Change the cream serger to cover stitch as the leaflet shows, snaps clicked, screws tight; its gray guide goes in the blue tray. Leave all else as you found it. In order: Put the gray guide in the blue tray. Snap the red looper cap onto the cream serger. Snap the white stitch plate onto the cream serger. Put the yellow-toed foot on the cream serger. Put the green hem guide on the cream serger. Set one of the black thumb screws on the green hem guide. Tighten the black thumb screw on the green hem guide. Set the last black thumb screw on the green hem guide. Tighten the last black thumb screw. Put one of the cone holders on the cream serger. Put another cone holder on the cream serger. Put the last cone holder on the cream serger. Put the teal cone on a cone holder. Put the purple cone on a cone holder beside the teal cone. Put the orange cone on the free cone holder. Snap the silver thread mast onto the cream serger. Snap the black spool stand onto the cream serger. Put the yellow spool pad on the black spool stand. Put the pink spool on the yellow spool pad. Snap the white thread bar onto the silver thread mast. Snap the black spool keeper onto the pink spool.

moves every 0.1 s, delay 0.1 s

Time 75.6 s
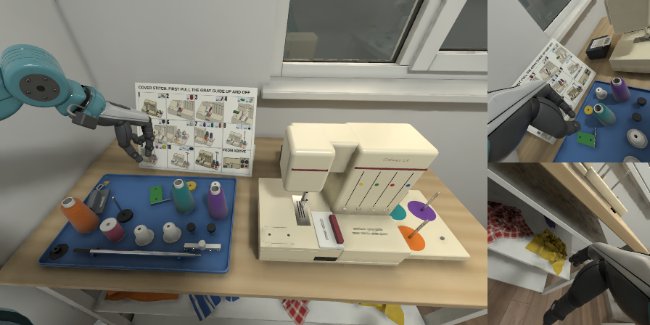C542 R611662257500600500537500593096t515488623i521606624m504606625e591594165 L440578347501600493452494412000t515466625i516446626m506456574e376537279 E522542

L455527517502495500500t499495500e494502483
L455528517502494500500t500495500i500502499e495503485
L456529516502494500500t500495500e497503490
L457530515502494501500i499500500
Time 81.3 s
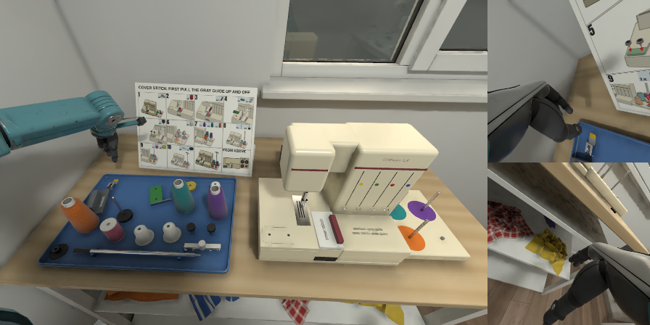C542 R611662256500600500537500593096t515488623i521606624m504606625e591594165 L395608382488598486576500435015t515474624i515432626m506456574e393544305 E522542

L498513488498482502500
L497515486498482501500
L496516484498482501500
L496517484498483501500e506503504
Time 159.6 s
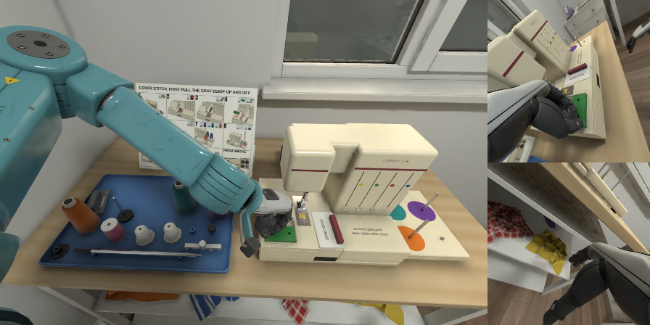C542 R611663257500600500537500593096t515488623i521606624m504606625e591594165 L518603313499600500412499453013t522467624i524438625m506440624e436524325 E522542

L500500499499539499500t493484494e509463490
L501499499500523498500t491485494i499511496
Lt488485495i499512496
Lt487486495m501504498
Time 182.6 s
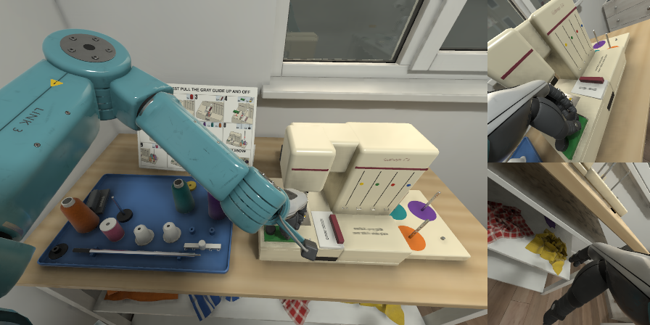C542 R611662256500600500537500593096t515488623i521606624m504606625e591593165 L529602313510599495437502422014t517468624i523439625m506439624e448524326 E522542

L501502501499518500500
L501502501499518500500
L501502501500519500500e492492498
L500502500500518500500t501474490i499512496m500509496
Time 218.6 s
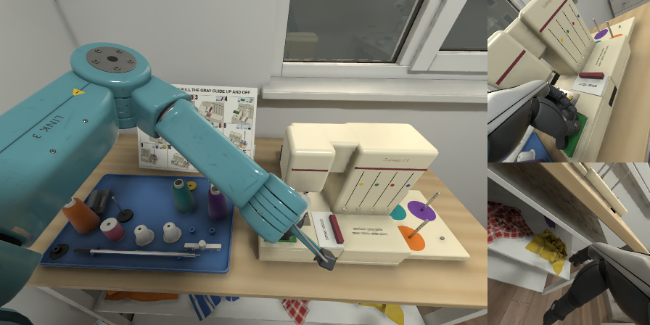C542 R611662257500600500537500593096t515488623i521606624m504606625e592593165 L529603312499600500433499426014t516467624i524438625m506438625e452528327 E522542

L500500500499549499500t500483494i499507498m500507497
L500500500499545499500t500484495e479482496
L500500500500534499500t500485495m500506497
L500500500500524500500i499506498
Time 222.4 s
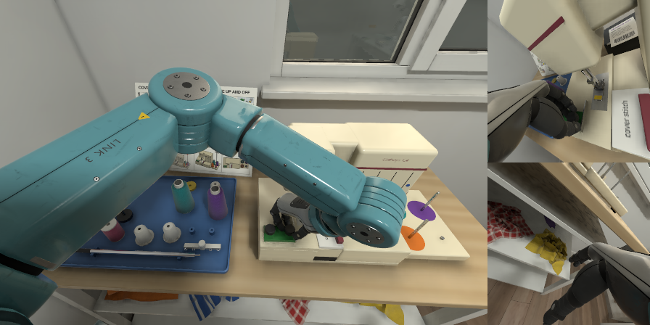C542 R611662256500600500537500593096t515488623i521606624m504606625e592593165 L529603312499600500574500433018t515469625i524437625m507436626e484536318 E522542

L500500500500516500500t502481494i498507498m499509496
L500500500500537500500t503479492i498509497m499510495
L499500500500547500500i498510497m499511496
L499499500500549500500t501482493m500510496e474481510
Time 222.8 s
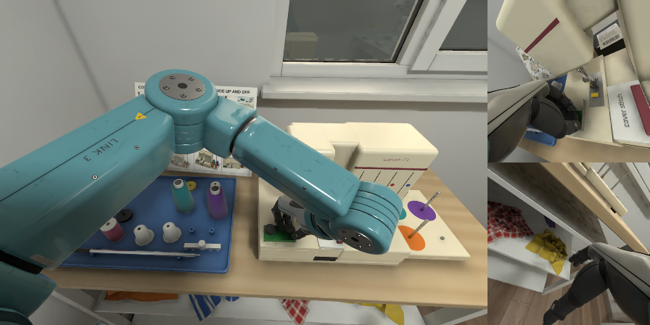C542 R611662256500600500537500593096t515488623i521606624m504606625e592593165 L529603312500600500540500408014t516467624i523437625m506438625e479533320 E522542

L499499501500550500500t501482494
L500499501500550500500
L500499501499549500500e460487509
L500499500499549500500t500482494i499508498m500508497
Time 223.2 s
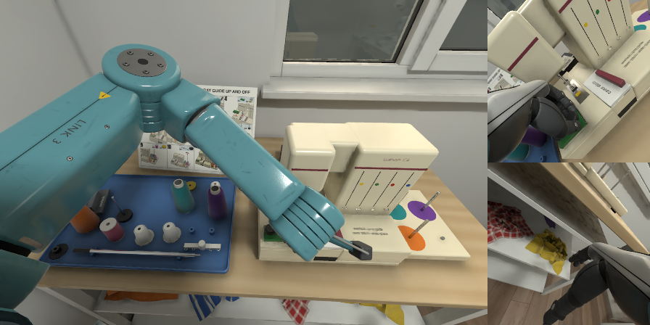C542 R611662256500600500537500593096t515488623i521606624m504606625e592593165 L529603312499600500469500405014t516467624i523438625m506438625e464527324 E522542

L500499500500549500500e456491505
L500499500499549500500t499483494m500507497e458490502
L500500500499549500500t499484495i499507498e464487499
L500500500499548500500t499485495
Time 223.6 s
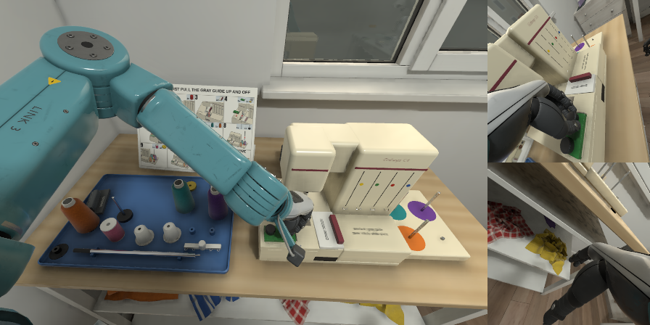C542 R611662256500600500537500593096t515488623i521606624m504606625e592593165 L529603312499600500414499450015t516467624i523438625m506438625e447523326 E522542

L500499500499536499500i499506498m500507497
L501499500499522499500t500486495e498486496
L501500500500514500500
L501500499500513500500e510481494
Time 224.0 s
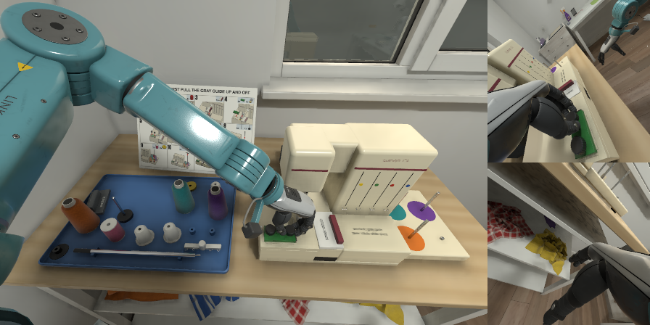C542 R611663257500600500537500593096t515488623i521606624m504606625e592594165 L529604313499600500401499487015t515468624i523438625m506438625e445517324 E522542

L500499499500513500500t500485495
L500499499500513500500t500483495i499507498
L500499500500512500500m499508497e513484493
L501499501500513500500e498507503
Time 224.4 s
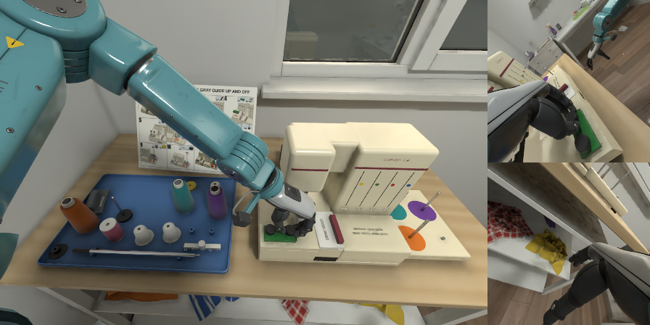C542 R611662256500600500537500593096t515488623i521606624m504606625e592593165 L529603313500600500400500506015t515468624i523438625m506438625e450508321 E522542

L501500500500516500500
L501500500500519500500i499506498m500506497e476546515
L501499500500520500500t499485495i500505498
L500499500500520500500m500505498e487542508
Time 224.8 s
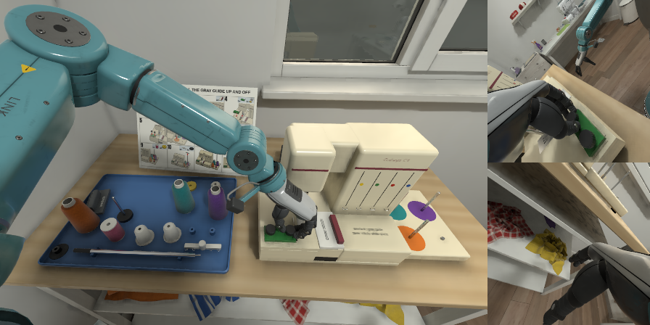C542 R611662256500600500537500593096t515488623i521606624m504606625e592593165 L529603312500600500405500531015t515468624i524438625m506439625e443523325 E522542

L500499500500518500500t499491498i500503500m500503499
Lt500498500i499500500m500501500e497519502
L501499500500499500500t500501500i499499500m500500499
L501500500500488500500t500501500i499498500m500499500e501485498
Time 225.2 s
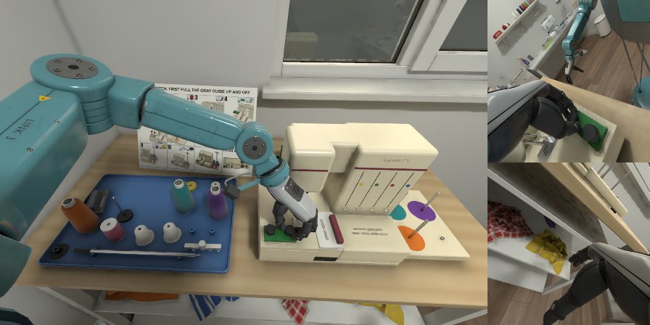C542 R611662257500600500537500593096t515488623i521606624m504606625e592593165 L529603313500600500410500544017t515470625i524438625m506438625e441532327 E522542

L500500500500480500500t500501500i500498500m500498500
L499500500500476500500t500501499i500498500m500497500
L499500499500476500500i500498500m500498500e506473494
L499500498500476501500i500499500e498497499
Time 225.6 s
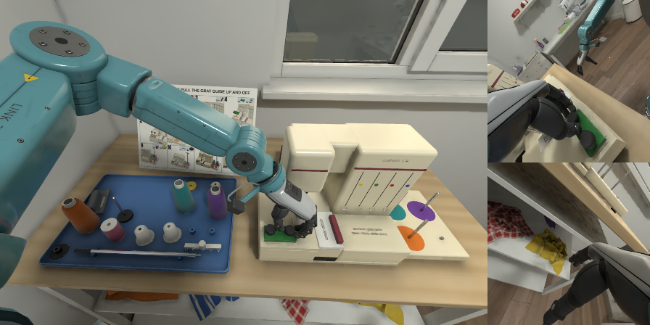C542 R611663257500600500537500593096t515488623i521606624m504606625e592594165 L529603313500600501401500514021t515471624i523435625m506435625e443520325 E522542

L500501498499475500500t500501500e490519504
L500500501500474500500e490529505
Re497502500 L500500501500470500500
L500500501501461500500
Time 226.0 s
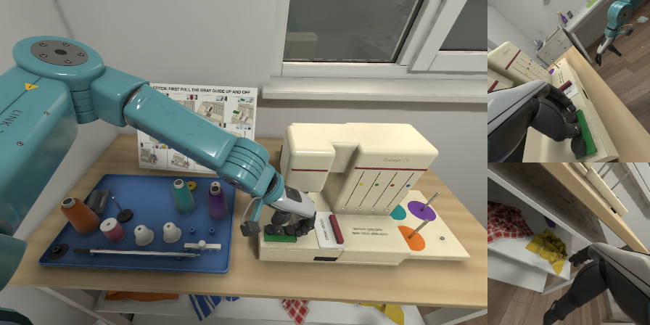C542 R611662257500600500537500593096t515488623i521606624m504606625e592594165 L529603312499600500402499481023t515472624i523435625m506435625e440527326 E522542

L501500500501454500500
L501499500501451499500
L501500499500451499500e542510499
L501500500500451500500m500499500
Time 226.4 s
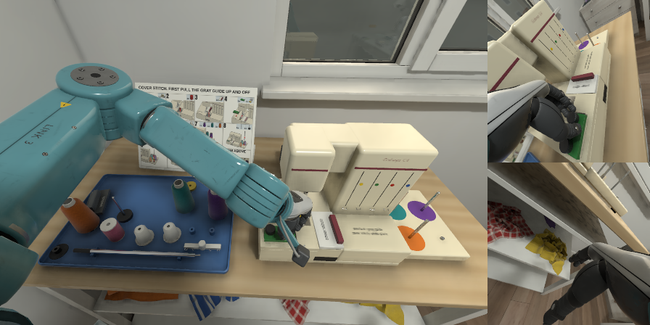C542 R611662257500600500537500593096t515488623i521606624m504606625e591594165 L529603312500600499442500419023t515472624i523435625m506435625e452536327 E522542

L501500500501450501500
L500501499501450501500e547513490
L500501499500451501500m501500500e545499487
L500501499500451501500e544484484
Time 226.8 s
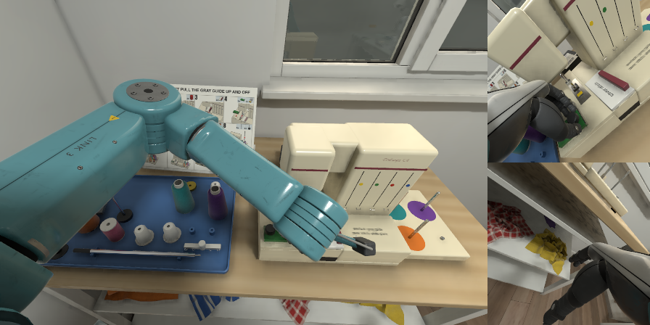C542 R611662257500600500537500593096t515488623i521606624m504606625e591594165 L529603312501600500510500401023t515472624i523435625m506434625e471539324 E522542

L500500500500450501500t500495500i500503500m500504500e539478483
L501499500500450501500i500504500m500505500e530488485
L501499500500458500500t500495500e519510491
L500500499500477500500t501497499i500501500m500501499
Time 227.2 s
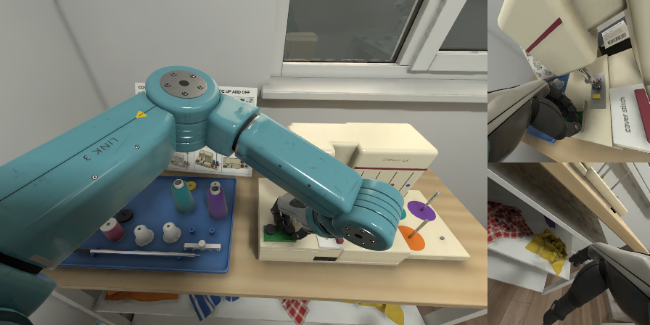C542 R611662257500600500537500593096t515488623i521606624m504606625e591594165 L529603313500600500572500430018t515469625i524437625m507436626e483536318 E522542

L500501499500501500500t502488496i499505498m499506497
L500500500500526500500t503480492i499509496m499510495e494482502
L500500500500542500500t502480493i498510497
L499500500500548500500t502479492i498511496m500511495e478478508
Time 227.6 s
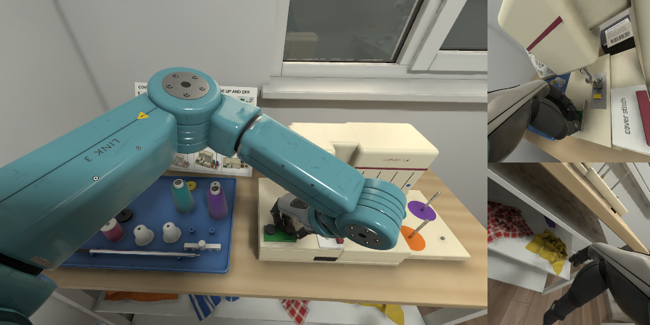C542 R611662257500600500537500593096t515488623i521606624m504606625e591594165 L529603312500600500550500413014t516467623i524437625m506438624e481532319 E522542

L499499500500550500500t501477491i498512496m500511495e471488511
L500499500500550500500
L500499501500549500500e463489510
L500499501500549500500
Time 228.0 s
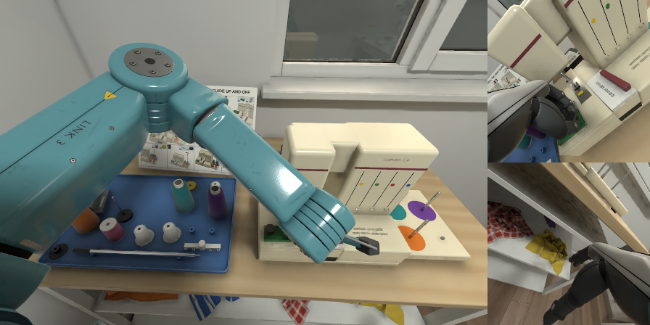C542 R611662256500600500537500593096t515488623i521606624m504606625e591594165 L529603312500600500479500402014t516467624i524438625m506438624e467527324 E522542

L500499501499549500500t501478492i498511497m500510496e455491507
L500499501499549500500
L500499500500549500500t501480493i499510497e460489501
L500500500500549500500t500481493m500509496
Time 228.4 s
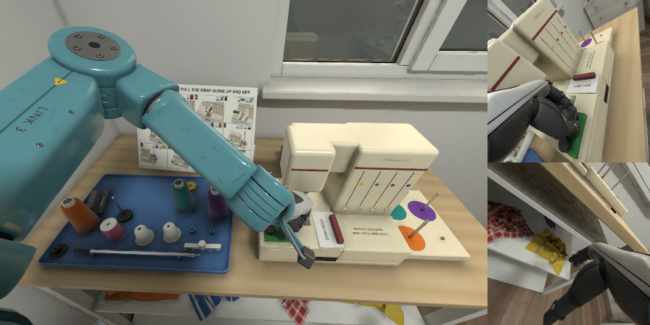C542 R611662256500600500537500593096t515488623i521606624m504606625e591594165 L529603312499600501419500441014t516467624i524438625m506438625e449523326 E522542

L500500500499543500500t500482494i499509497m500509497
L501499500499529499500t500483494i498508497m499508497e495483495
L501499500499517499500t500484495
L501500499500512500500t500484495i498507498m499507497
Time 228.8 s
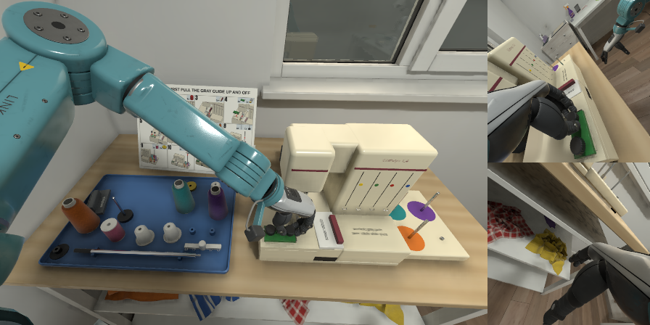C542 R611663257500600500537500593096t515488623i521606624m504606625e591594165 L529604313500600500401500483014t516468624i524438625m506438625e445517324 E522542

L501500500500511500500i499507498m500507497
L500500500500512500500
L500500499499512501500
L502500500500511500500e515483492
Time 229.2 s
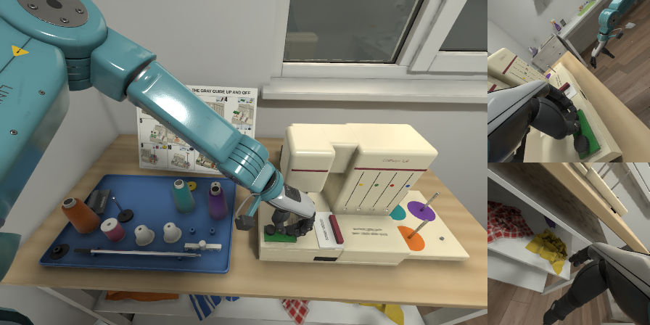C542 R611663257500600500537500593096t515488623i521606624m504606625e591594165 L529604313499600500400499500014t516467624i524438625m506438625e450509321 E522542

L502500501501511500500t499485495e491514506
L501500500500515500500m500505498e474540516
L500500500499519500500e475547515
L500500500500522500500t497485495i499506498e481546511
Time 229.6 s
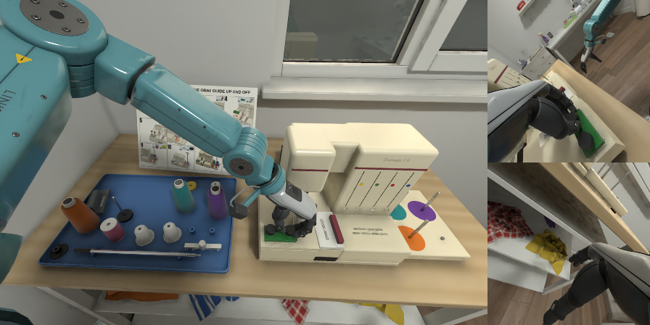C542 R611663257500600500537500593096t515488623i521606624m504606625e591594165 L529604313499600500402499521014t517468624i524438625m506439624e444520325 E522542

L500500499500523500500e488545508
L500499499499519500500e493537505
L500499499499511500500
hold
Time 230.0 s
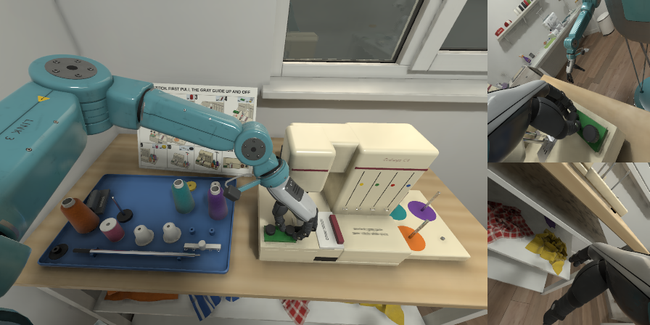C542 R611662256500600500537500593096t515488623i521606624m504606625e591594165 L529603312500600500410500544014t517468624i524438625m506439624e441532327 E522542

Lt495485495
hold
Lt497491497i499504499m500503499
Lt500498500i500501500m500501500
L500500500500496500500t500501500i500499500m500499500
L500500500500486500500t500501500i500498500m500498500e500481498
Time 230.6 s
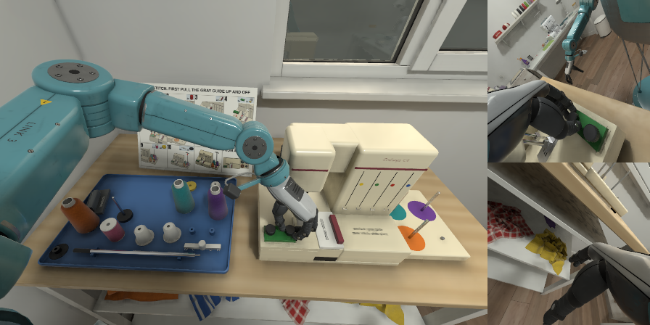C542 R611662256500600500537500593096t515488623i521606624m504606625e591594165 L529603313500600500410500544017t518470625i524438625m505439625e441533327 E522542

L499500500500477501500t499501500i500497500m500497500
L499500500500474501500e504470495
L499500498500473500500t498499500i500504500m501502500e498490498
L499501498500471500500t499491498i500504499m501503499e491514502
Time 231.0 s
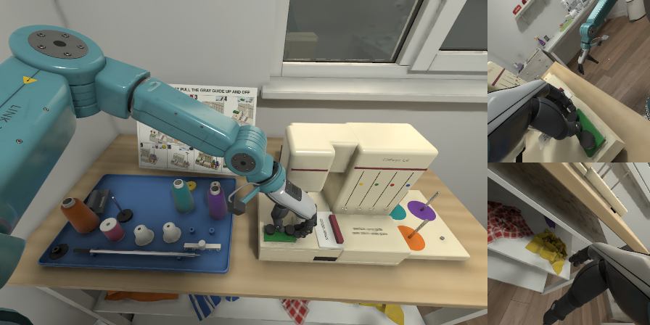C542 R611662257500600500537500593096t515488623i521606624m504606625e591594165 L529603312499600500400499510020t517471625i524435625m506436625e441523326 E522542

L500501499500469500500t500481494i499508498m500508497e491530504
L500500501500468500500t502473489i498511496m500513494e493536504
L500499501500476499500t503476491i498510497
L501499502
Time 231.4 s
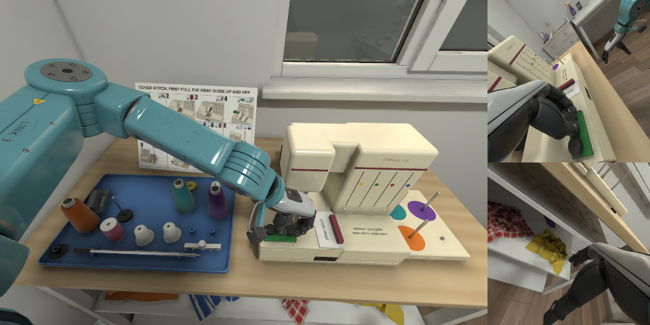C542 R611662256500600500537500593096t515488623i521606624m504606625e591594165 L529603312499600499405499469014t513467624i524439625m507436625e438535327 E522542

L500499502501507500500t505479492m499513495
L500500502500524501500t505479493i499507498
L500500502500533501500t505482494i499506498m499511496
L500500502500535500500t503483494m499510496
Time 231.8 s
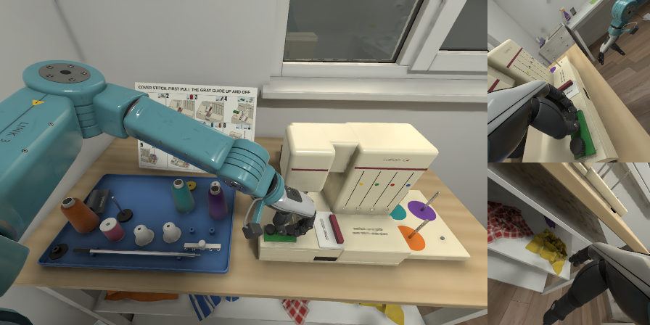C542 R611662256500600500537500593096t515488623i521606624m504606625e591594165 L529603312498600500400499495014t517467624i524439625m507437625e438532327 E522542

L500500501500534499500t500484495m499509497
L501499501500533499500t498486495i499506498m499508497e502521502
L501499500500530500500t495489496i499505498m500505498e503532502
L500499500499519500500t493490497m501503498
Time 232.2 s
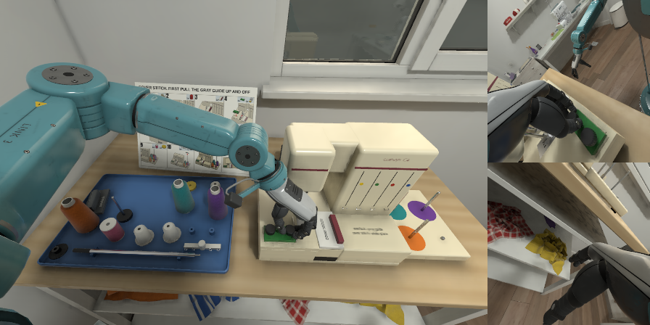C542 R611662256500600500537500593096t515488623i521606624m504606625e591594165 L529603312499600500409499541013t522466624i524438625m505439625e439538327 E522542

Lm501504498
Lt492486496i499507498m500506498
Lt492484494m500507497
Li499508498
Lt491485494i499507498
Lt490486495
L501498501
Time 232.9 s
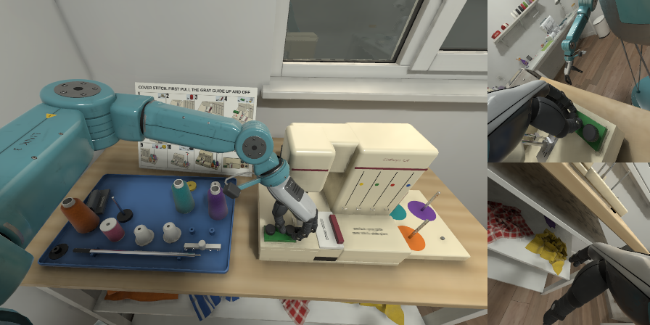C542 R611662256500600500537500593096t515488623i521606624m504606625e591594165 L529603312499600500411499546013t522466624i523439625m506439624e439540327 E522542

Lt490487495i499506498m500506498
Lt489487495
Li500505498
L501499501t492488496m501505498
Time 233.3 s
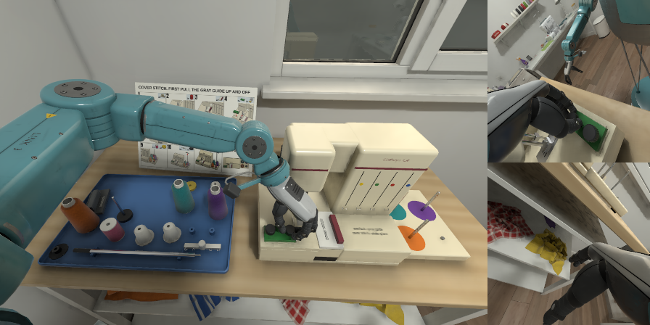C542 R611662257500600500537500593096t515488623i521606624m504606625e591594165 L529603312499600500411499546013t521467624i523439625m505438625e439540327 E522542

Lt495494498i500502499m500503499
Lt501500500i499500500m500500499
Lt500501500i499499500m500499500
Lt499502500i499498500m500498500
Lt498502500i500497500m500497500
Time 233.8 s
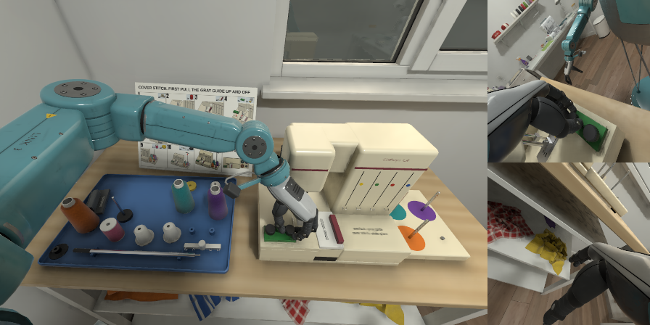C542 R611662256500600500537500593096t515488623i521606624m504606625e591594165 L529603313499600500411499547016t523468624i523437625m505437625e439540327 E522542

Lt498503500i500496500m500496500
Lt496505500i500495501m500496501
Lt495505500i500497501
Lm501498500
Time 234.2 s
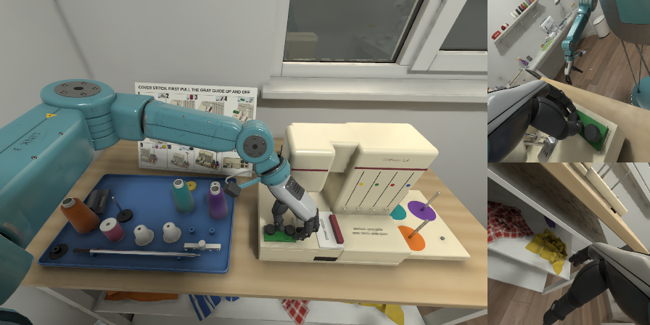C542 R611662256500600500537500593096t515488623i521606624m504606625e591594165 L529603313499600500412499547023t520472624i523434625m505434625e439540327 E522542

Lt497501500
L500492500
L500480500t499499500i501502500
L497471498t499495500i501506500m500504500
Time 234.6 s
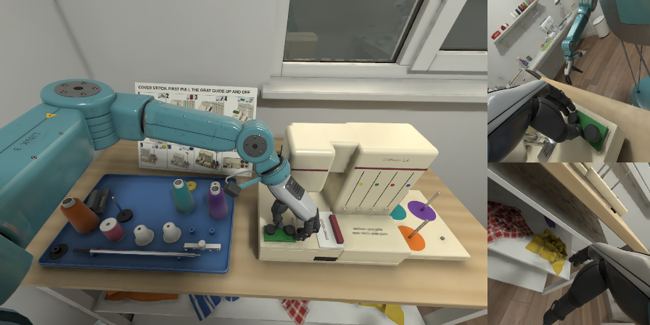C542 R611662256500600500537500593096t515488623i521606624m504606625e591594165 L529600313499600500412499547028t516475624i523432626m506432625e439539327 E522542

L492468495t499495500
L482474489t499495500i500506499m500504500
L470485482t500496500m500504500e470489494
L467493480t500498499i499503499m500501500e468491492
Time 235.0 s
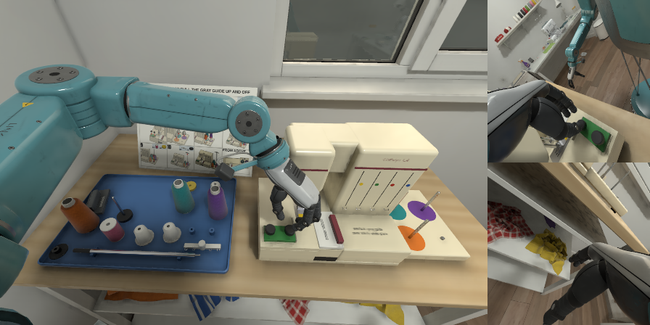C542 R611662256500600500537500593096t515488623i521606624m504606625e591594165 L523589309499600500412499547017t515470624i524439625m506436625e431533326 E522542

L473495483t501490497i499506499m500505499
L484497489t500499500i500499500m500501500
L493500496t501493498i500502499m500504498
L499500500500501500500t500503502i500497501m500500501
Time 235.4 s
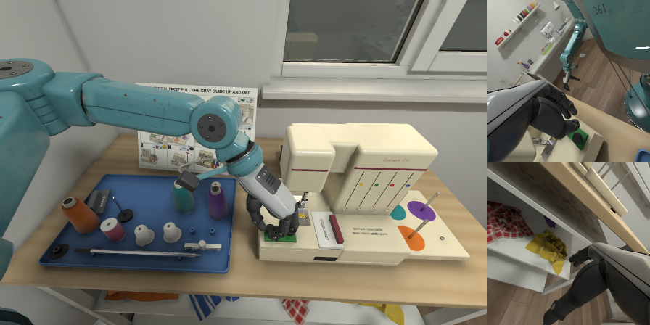C542 R611662257500600500537500593096t515488623i521606624m504606625e591594165 L514587303500600500412500547009t515464623i524442625m506439625e423532324 E522542

L500500500t500498500i500502500m500502500
L500500500500500500500t500493498i499504499m500504499
Lt500502500i500499500m500500501 B500497500
Lm500498501 B502489500
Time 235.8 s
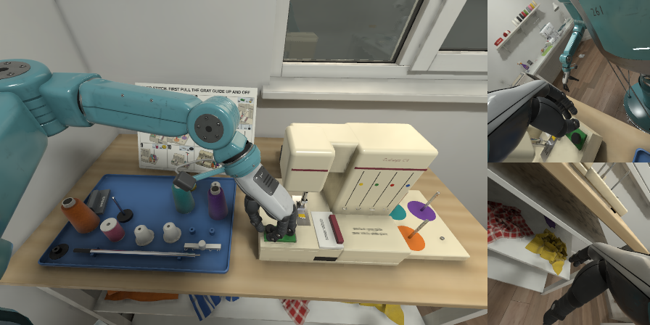C542 R611662257500600500537500593096t515488623i521606624m504606625e591594165 L514587303500600500412500547002t516460623i523444624m506442624e423532323 E522542

B504478500
B506467499
L502500499 B508457499
B510449499
